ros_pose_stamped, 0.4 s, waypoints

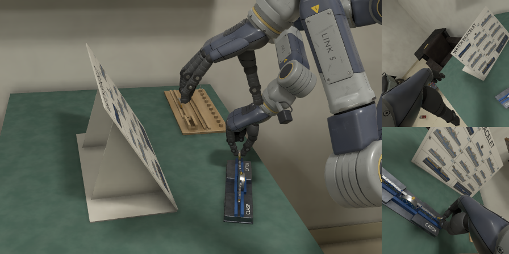R 414 -18 56, 1 -17 -99, 100 8 0, 0, tips 15 39 125, 16 55 126, 6 44 67, -10 41 59, -22 40 53. L 437 322 341, 0 0 -100, -100 0 0, 96, tips 15 12 123, 21 -106 124, 4 -106 125, -13 -107 122, -28 -104 102. Base. Camera 370 1132 676, 13 -89 -44, -99 -16 3
right_pose: {position: {x: 0.4144, y: -0.0179, z: 0.0561}, orientation: {x: 0.676, y: 0.732, z: -0.058, w: 0.063}}
right_gripper: {position: 0.0000}
right_thumb: {thumb_x: 0.0152, thumb_y: 0.0392, thumb_z: 0.1246}
right_index: {index_x: 0.0162, index_y: 0.0550, index_z: 0.1259}
right_middle: {middle_x: 0.0063, middle_y: 0.0439, middle_z: 0.0669}
right_ring: {ring_x: -0.0099, ring_y: 0.0408, ring_z: 0.0593}
right_little: {little_x: -0.0217, little_y: 0.0404, little_z: 0.0535}
left_pose: {position: {x: 0.4372, y: 0.3216, z: 0.3413}, orientation: {x: 0.707, y: -0.707, z: 0.001, w: 0.000}}
left_gripper: {position: 0.0960}
left_thumb: {thumb_x: 0.0150, thumb_y: 0.0120, thumb_z: 0.1231}
left_index: {index_x: 0.0211, index_y: -0.1057, index_z: 0.1242}
left_middle: {middle_x: 0.0040, middle_y: -0.1062, middle_z: 0.1253}
left_ring: {ring_x: -0.0125, ring_y: -0.1069, ring_z: 0.1215}
left_little: {little_x: -0.0281, little_y: -0.1044, little_z: 0.1022}
base: {forward: 0.0000, left: 0.0000, turn_left: 0.000}

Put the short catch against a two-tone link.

right_pose: {position: {x: 0.4121, y: -0.0152, z: 0.0482}, orientation: {x: 0.689, y: 0.719, z: -0.037, w: 0.081}}
right_thumb: {thumb_x: 0.0160, thumb_y: 0.0458, thumb_z: 0.1226}
right_index: {index_x: 0.0171, index_y: 0.0492, index_z: 0.1242}
right_middle: {middle_x: 0.0063, middle_y: 0.0438, middle_z: 0.0670}
right_ring: {ring_x: -0.0099, ring_y: 0.0413, ring_z: 0.0593}
right_little: {little_x: -0.0213, little_y: 0.0399, little_z: 0.0540}
left_pose: {position: {x: 0.4372, y: 0.3217, z: 0.3413}, orientation: {x: 0.707, y: -0.707, z: 0.001, w: 0.000}}
base: {forward: 0.0001, left: 0.0000, turn_left: 0.000}
